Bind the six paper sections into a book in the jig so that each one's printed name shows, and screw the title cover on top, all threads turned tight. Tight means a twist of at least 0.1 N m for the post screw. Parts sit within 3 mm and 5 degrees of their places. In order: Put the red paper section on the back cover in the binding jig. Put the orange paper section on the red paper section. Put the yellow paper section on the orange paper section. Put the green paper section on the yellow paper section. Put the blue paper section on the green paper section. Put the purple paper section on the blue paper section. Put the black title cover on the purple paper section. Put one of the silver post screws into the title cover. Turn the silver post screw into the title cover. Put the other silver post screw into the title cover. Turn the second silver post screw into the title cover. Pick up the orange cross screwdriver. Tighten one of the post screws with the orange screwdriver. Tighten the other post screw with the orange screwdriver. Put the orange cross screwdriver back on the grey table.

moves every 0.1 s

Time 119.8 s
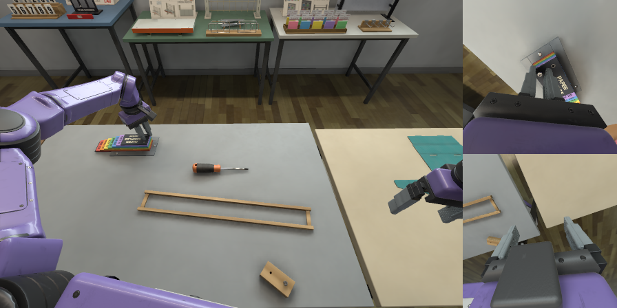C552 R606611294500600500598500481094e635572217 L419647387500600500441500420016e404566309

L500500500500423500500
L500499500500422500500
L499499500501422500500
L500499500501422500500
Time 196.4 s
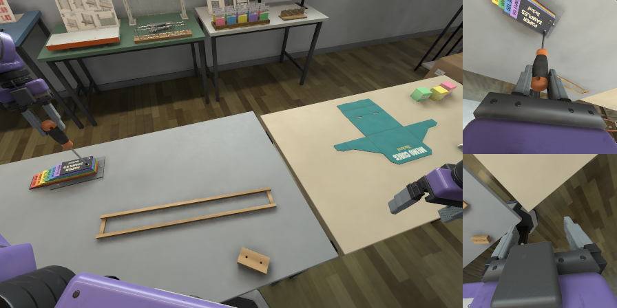C552 R605611294500600500598500481094e635572218 L376605352518592467587501550033e383563289

L499504501501559499500
L499504501500559499500
L499504501500559499500
L499504501500558499500
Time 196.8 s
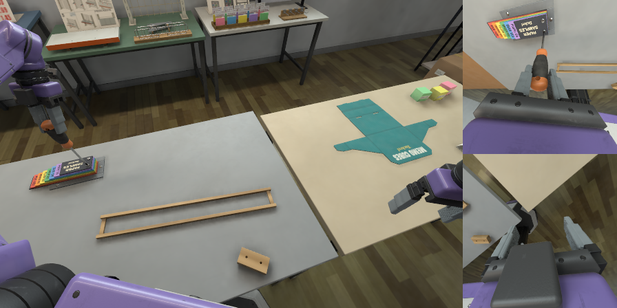C552 R605611294500600500598500481094e635572218 L376605352493592462599501485033e384559289

L499504501500558498500
L499504501500559498500
L499504501499559498500
L499504501499559499500
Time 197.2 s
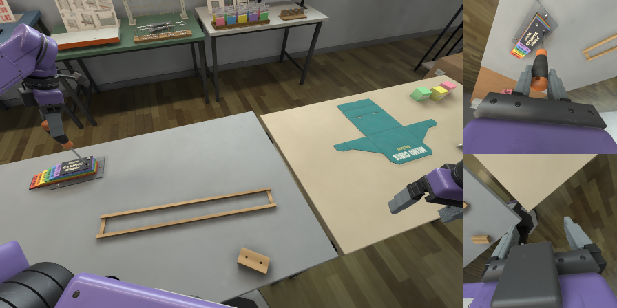C552 R605611294500600500598500481094e635572218 L376605352472592474569501428033e380559284

L500504501499557499500
L500504500499554499500
L500504500499546499500
L500504500499537499500
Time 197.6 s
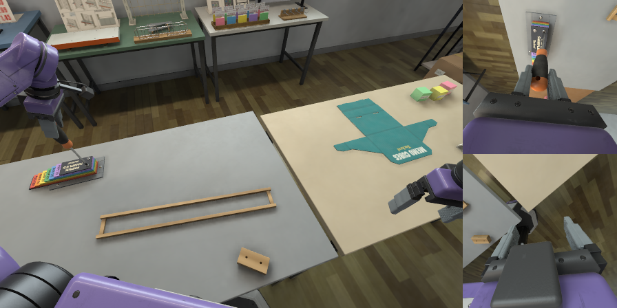C552 R605611294500600500598500481094e635572218 L376605352462592495515501401033e375564275

L500504500499525499500
L499504500499515499500
hold
L499504500
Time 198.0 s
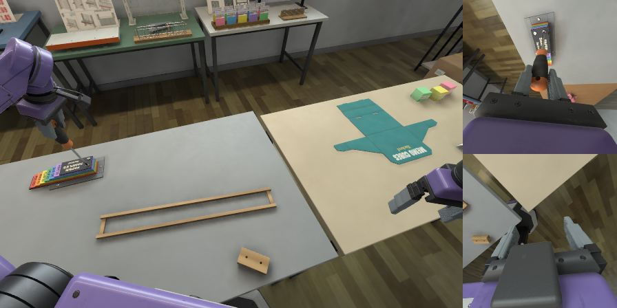C552 R605611294500600500598500481094e635572218 L376605352461592503493501400033e373568272

hold
hold
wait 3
L499504500499495499500
L499504500499490499500
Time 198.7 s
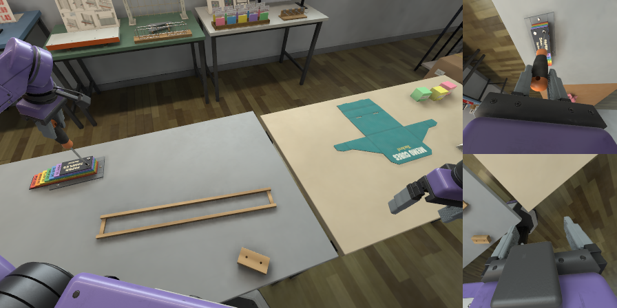C552 R606611294500600500598500481094e635572218 L376605353462592502495501400033e373568272

L499503500499489499500
L500501500
L500498499
L500495499
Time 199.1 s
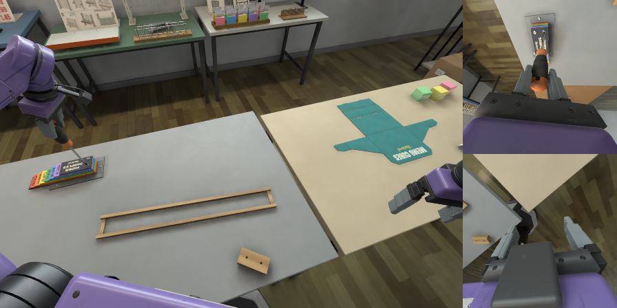C552 R606611294500600500598500481094e635572217 L376605352462592499503500400033e374566273

L500493499500497499500
L500492499500494500500
L500494500500483500500
L500497500500471500500
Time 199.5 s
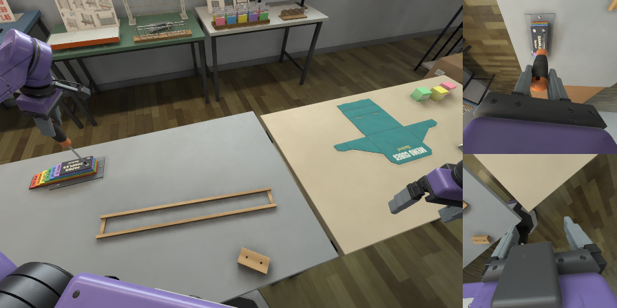C552 R606611294500600500598500481094e635572218 L376603352463593495514500401033e375564274

L500499501500456500500
L500500501500445500500
L501500501500437501500e519488530
L501500501500434501500
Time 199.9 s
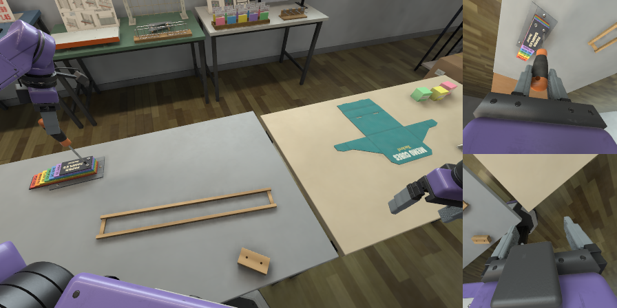C552 R606611294500600500598500481094e635572217 L376603352473593474569500428033e380558282

L502500501500434501500
L501500501501434500500
L501500501501434500500e510499513
L501500500501433500500
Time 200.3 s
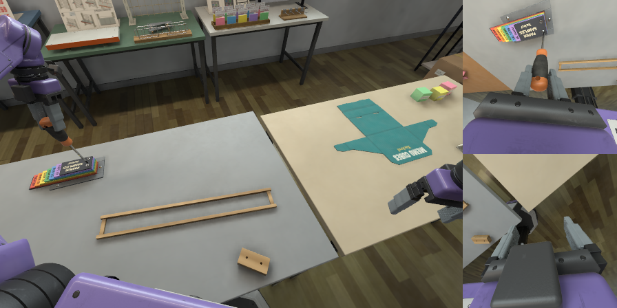C552 R606612294500600500598500481094e635572217 L376603353495593463599500486033e385558289

L501499500500433501500
L501499500500432500500
L501500501500432500500
L501500501500432500500
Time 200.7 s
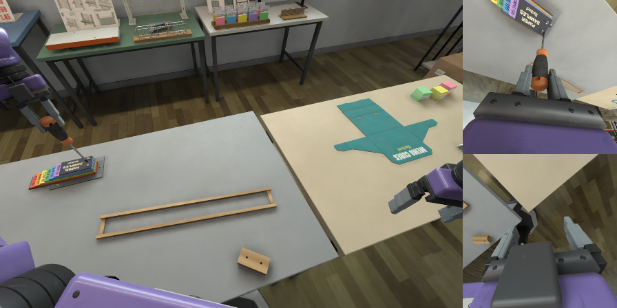C552 R606611294500600500598500481094e635572217 L377603353525593473574500567033e383561288

L501500501499433500500
L501499500500433500500
L501499500500432499500
L501499501500432500500
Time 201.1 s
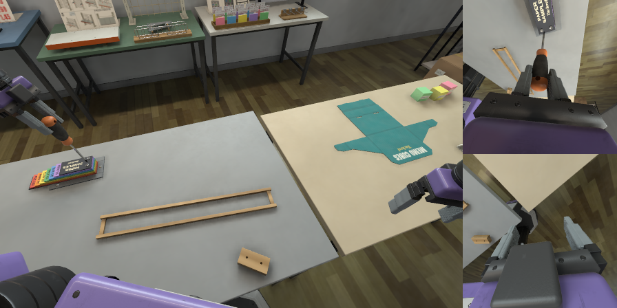C552 R606611294500600500598500481094e635572217 L377603353537593498507500600033e376569276

L501499501500432499500
L502499501500434499500
L502499501500441499500
L502499501500450499500
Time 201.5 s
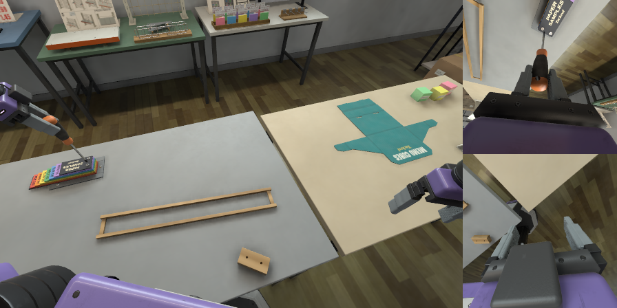C552 R606611294500600500598500481094e635572217 L378603354529593523439499579033e371575262

L501499501500465499500
L500500501500479499500
hold
hold
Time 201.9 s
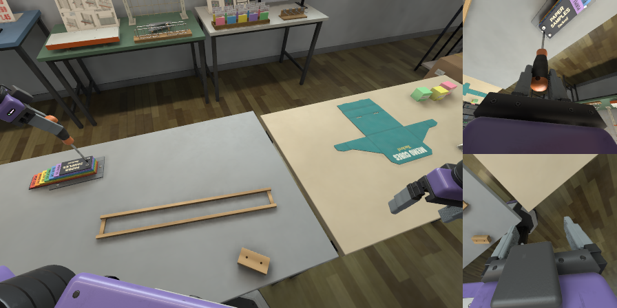C552 R606611294500600500598500481094e635572217 L378603354523593530422500562033e370578258

L500500500500499500500
L500499499500499500500
hold
hold
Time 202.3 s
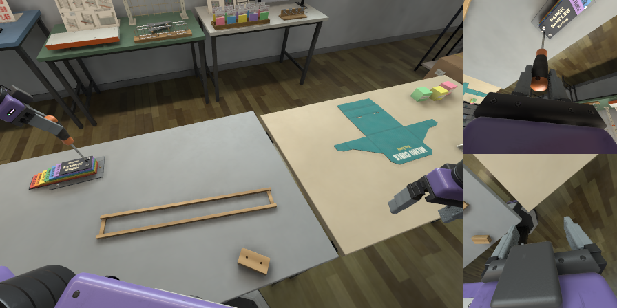C552 R606611294500600500598500481094e635572217 L377603354523593530421500561033e370578258

hold
L500500499
L500500498
L499501496
L498501494
L498501494
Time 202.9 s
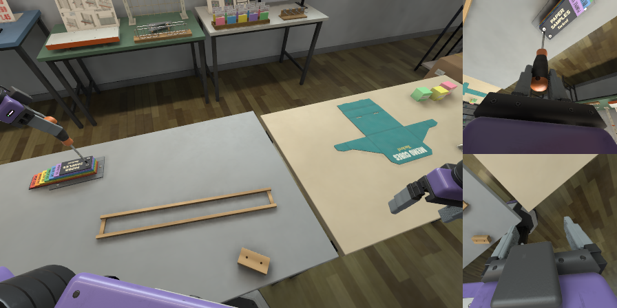C552 R606611294500600500598500481094e635572217 L377603353523593530421500561033e370578257

L498501495
L499502497
L500503499
L500504500
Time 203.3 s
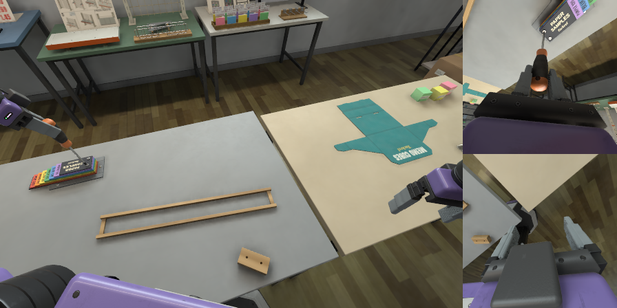C552 R606611294500600500598500481094e635572217 L377604352523593530421500561033e370579256

L500505500
L500505500
L500505499500502500500
L500505499500511500500
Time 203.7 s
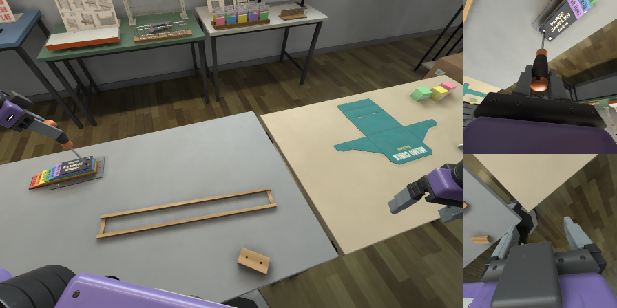C552 R606611294500600500598500481094e635572218 L377605352523592531421499562033e370579255

L500505500499521500500
L499505500499534500500
L499505500498544500500
L499505500499551500500
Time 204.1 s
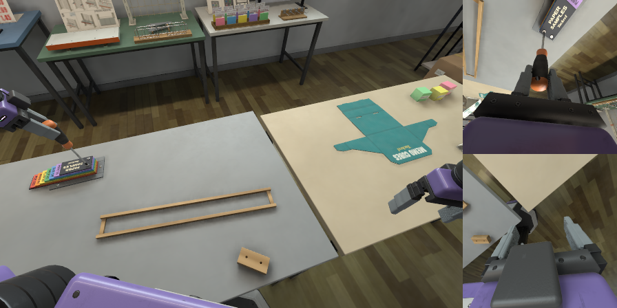C552 R605611294500600500598500481094e635572218 L377605352532592522445499583033e370577260

L499505500499553500500
L499505500499553500500
L499505500499553500500
L499505500499553500500
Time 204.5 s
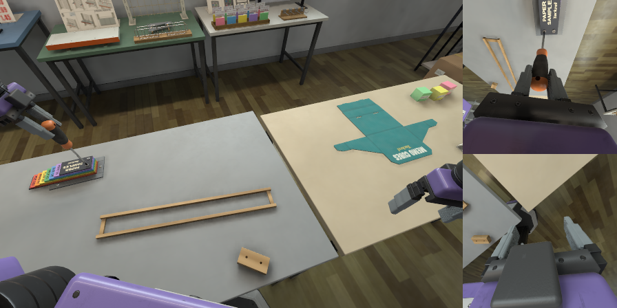C552 R606611294500600500598500481094e635572217 L376605352538592500502500600033e373571272

L499504500500554500500
L499504500500554500500
L499504501500552500500
L498504501500542500500
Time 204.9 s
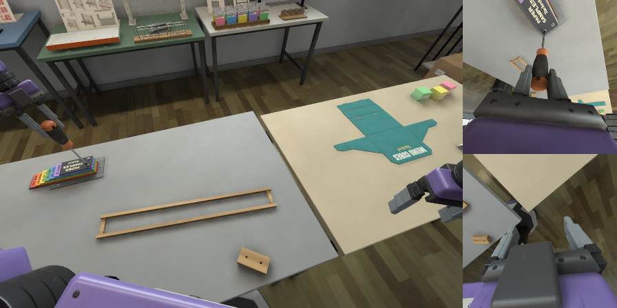C552 R605611294500600500598500481094e635572218 L376605352532592478557500582033e379566283

L498504501500530500500
L498504501501518500500
hold
hold
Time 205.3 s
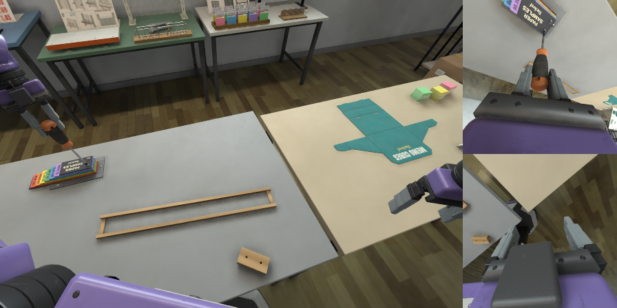C552 R605611294500600500598500481094e635572218 L376605352525592471576500565033e382563287

hold
hold
hold
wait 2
L499504500500509500500
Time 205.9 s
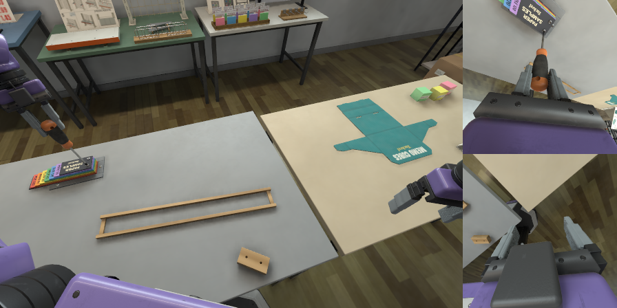C552 R605611294500600500598500481094e635572218 L376605352525592471576500565033e382563287

L499504500500516500500
L499504500500523501500
L499504501500524501500
L498504501500518501500
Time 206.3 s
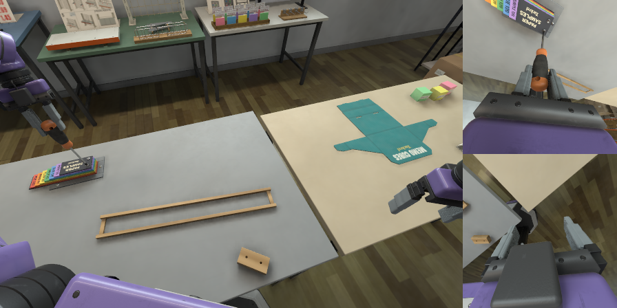C552 R605611294500600500598500481094e635572218 L376605352519592467587500549033e383561289

L498504501500511500500
hold
L498504500
hold
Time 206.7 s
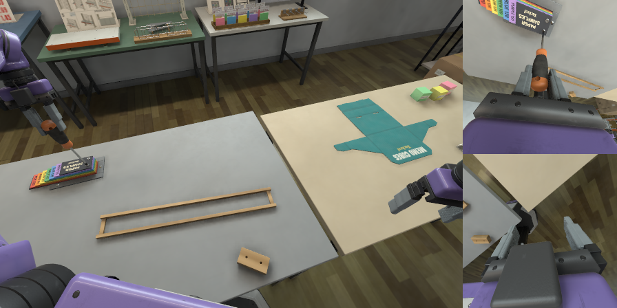C552 R605611294500600500598500481094e635572218 L376605352517592465591500542033e384561290

hold
hold
hold
L498504500500509500500
L498504500500516500500
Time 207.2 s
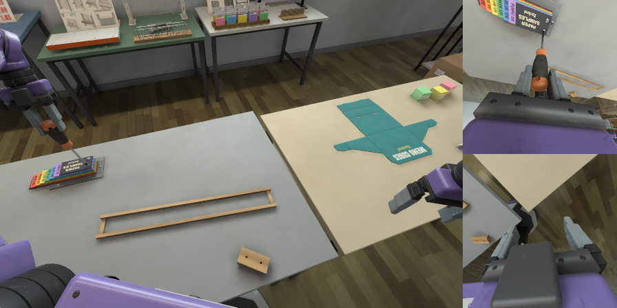C552 R605611294500600500598500481094e635572218 L376605352516592465592499539033e384560289

L498504501500523501500
L499504501500524501500
L499504501500519501500
hold
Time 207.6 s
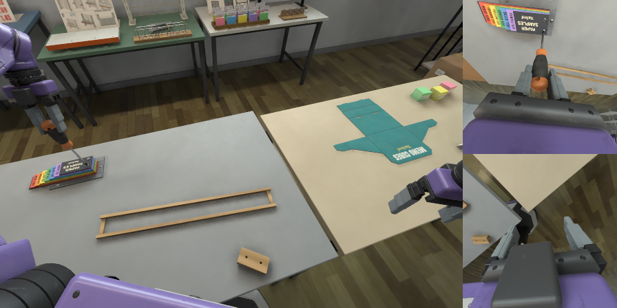C552 R605611294500600500598500481094e635572218 L376605352507592462598500519033e385559290

hold
hold
hold
hold
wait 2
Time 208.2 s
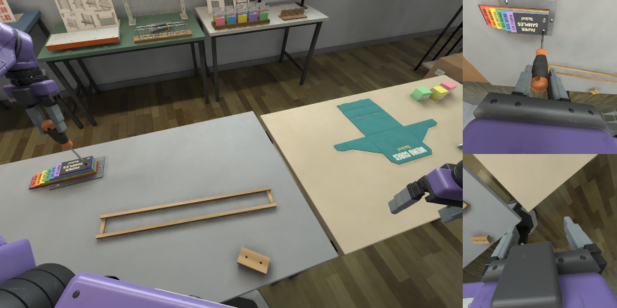C552 R605611294500600500598500481094e635572218 L376605352506592462599500516033e385559290

L498504500500510500500
L498504500500518500500
L498504501500525500500e498502497
L498504501500527500500e497502496
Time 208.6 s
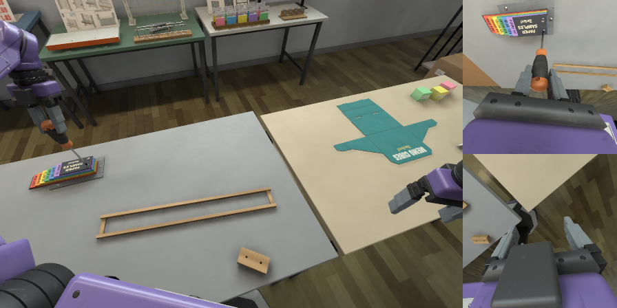C552 R605611294500600500598500481094e635572218 L376605352500592461600500500033e385558290

L498503501500520500500e497503496
hold
L499503501500506500500
hold
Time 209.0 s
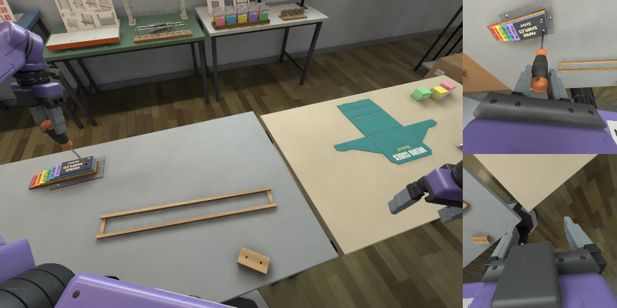C552 R605611294500600500598500481094e635572218 L376605352495592462599500487033e385559290

hold
hold
hold
hold
L499503500500495500500
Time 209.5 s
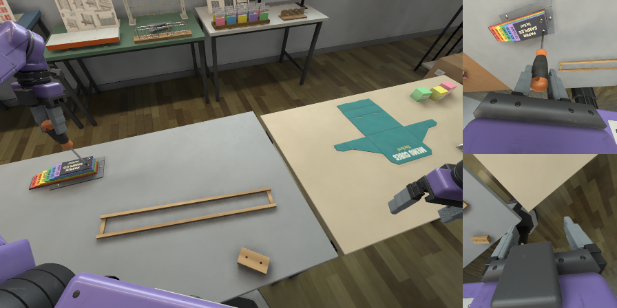C552 R606611294500600500598500481094e635572218 L376605352495592462599500486033e385559290

L499503500500490500500
L499502500500490500500
L499499500
L499494500
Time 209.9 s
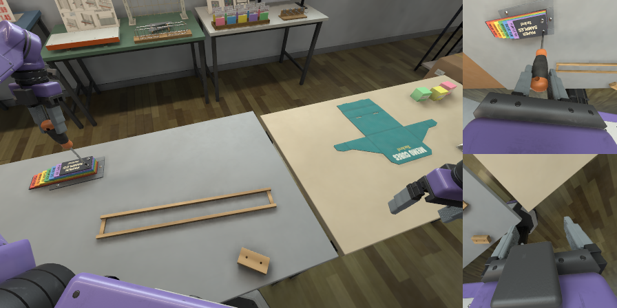C552 R606611294500600500598500481094e635572217 L376605352498592461600500495033e385559290

L499489500
L500483500e505486500
L502481500e506484500
L506484499501501500500e503485497
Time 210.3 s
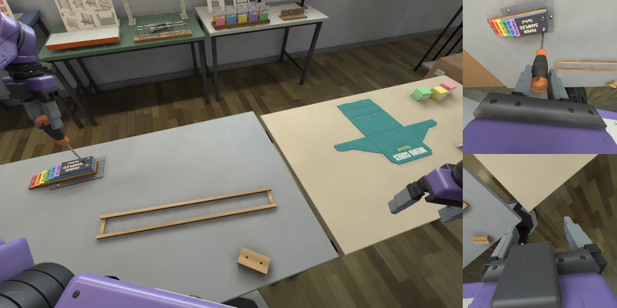C552 R606611294500600500598500481094e635572217 L376600352498592462600500496033e386556290

L512489498502504500500e498491492
L523495495505508500500e490497485
L534498490508513499500e482507477
L546501483513518497500
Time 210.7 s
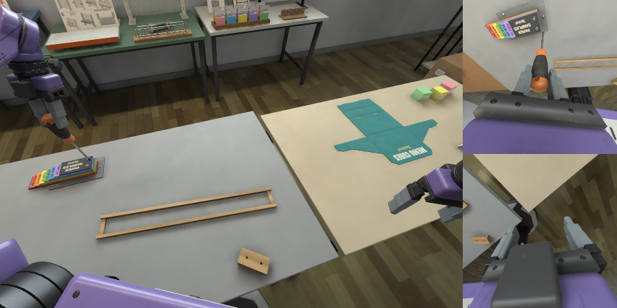C552 R606611294500600500598500481094e635572217 L384599350495594468599500486033e384554285

L553503477518521495500
L554507472524524492500
L551511469528525489500
L546516470529526486500
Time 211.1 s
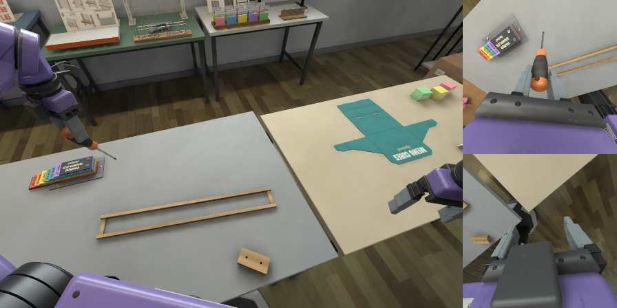C552 R606611294500600500598500481094e635572217 L401601341498600496591500459033e374568271

L541520473529526483500
L538525479528526481500e501580448
L535529485528526478500e512581448
L534533493526525476500e522578453
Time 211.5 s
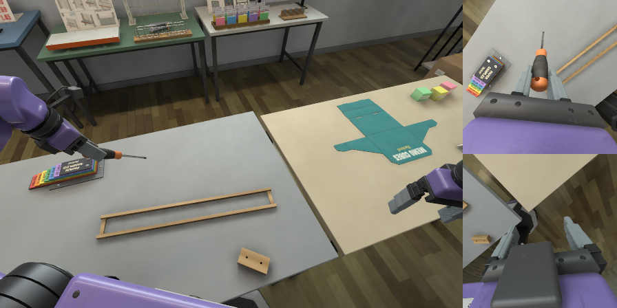C552 R606611294500600500598500481094e635572217 L414610334522594525575500434033e372594254

L534536500525525475500
L536540509522526473500e531559469
L537542516521526472500e525540477
L538543521518525472500e514520489
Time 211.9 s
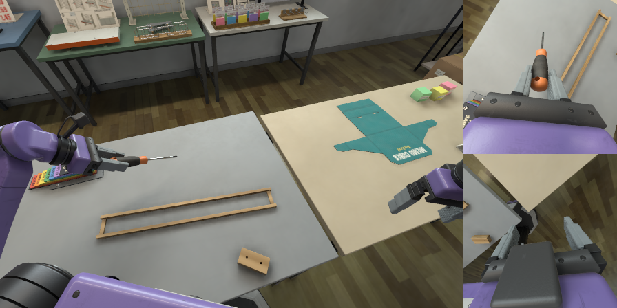C552 R606611294500600500598500481094e635572217 L426623337558574534552499414033e381614243

L537544523515522473500e504507501
L532545521511518476500e499500510
L525547518508513480500e501503514
L516547513506508485500e504506512
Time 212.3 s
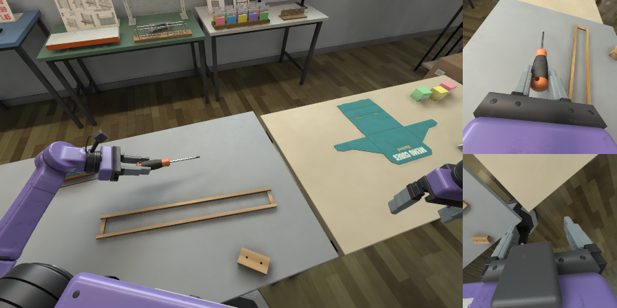C552 R606611294500600500598500481094e635572217 L437637344582551528533499405033e383616245

L509545508504504490500e503504509
L504536503502502495500e501501505
L500526500
L499516500
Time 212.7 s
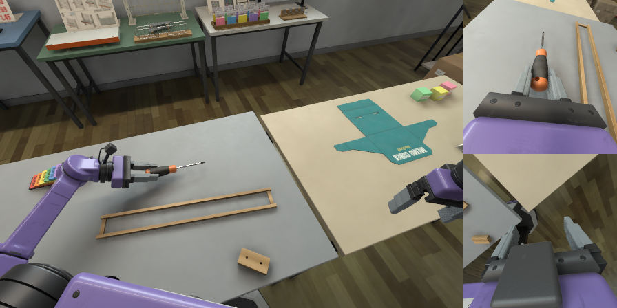C552 R606611294500600500598500481094e635572217 L438649345585544527530500405033e383618247

L499512500
L499512500
L499513499
L500511499
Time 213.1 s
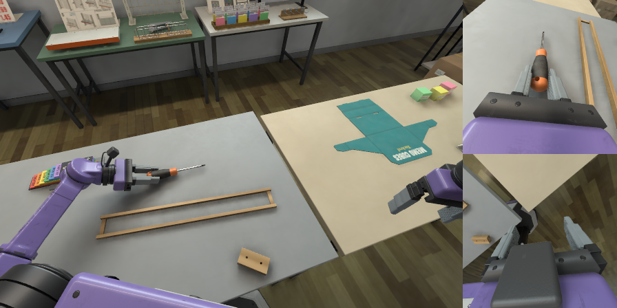C552 R606611294500600500598500481094e635572217 L438653345585545527530500405033e384618247

L500508500
hold
hold
hold
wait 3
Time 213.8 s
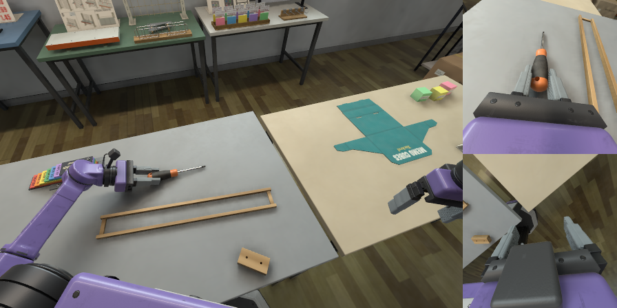C552 R606611294500600500598500481094e635572217 L438654345585545527530500405033e384619248

L500500499500500500513
hold
L501497499
L501492499
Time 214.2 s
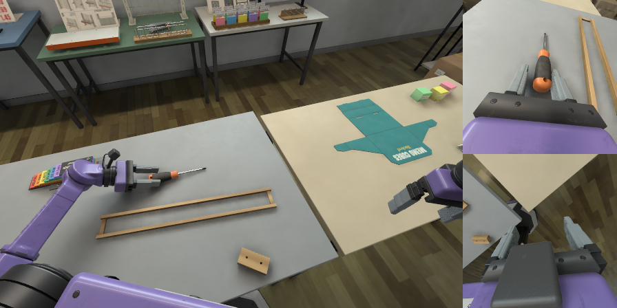C552 R606611294500600500598500481094e635572217 L438654345585545527530500405046e384619247

L501479500
L500465500500500500540
L500449500500500500540
L500438500500500500518
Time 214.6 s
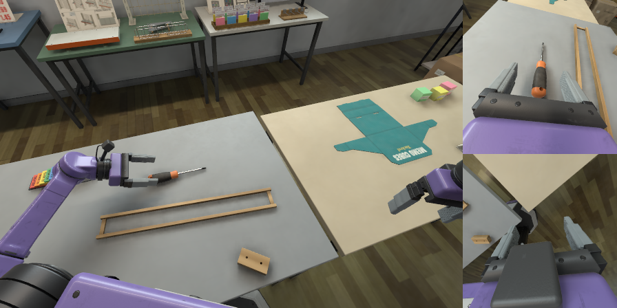C552 R606611294500600500598500481094e635572217 L438642345585545527530500405094e382616247

L500432500
L500431500
L501437499
L501446499
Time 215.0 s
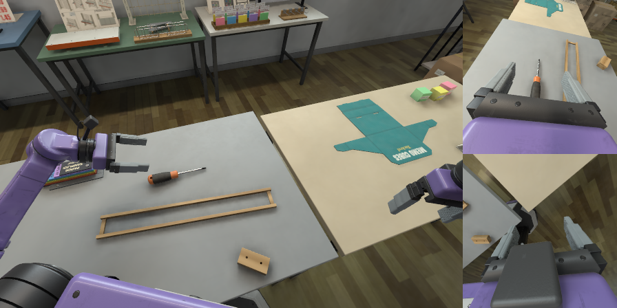C552 R606611294500600500598500481094e635572217 L438620345585545527530500405094e379611248

L500461500e492486506
L500476500e493487503
L500489500e495490501
hold
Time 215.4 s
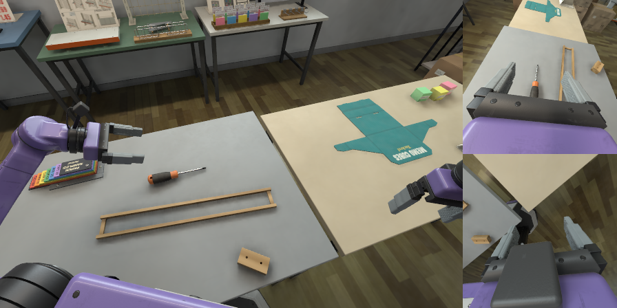C552 R606611294500600500598500481094e635572217 L438612345585545527530500405094e377606250

hold
hold
hold
hold
